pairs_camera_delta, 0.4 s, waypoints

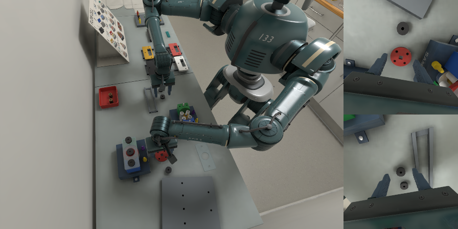R -47 -109 885, -4 56 83, -97 18 -18, 59. L -41 159 713, -4 56 83, -97 18 -16, 68. Base. Camera 711, 4 -56 -83

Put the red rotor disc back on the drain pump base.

L: position x=-2 y=+10 z=+14 | base forward=+0 left=+0 turn_left=+0.0
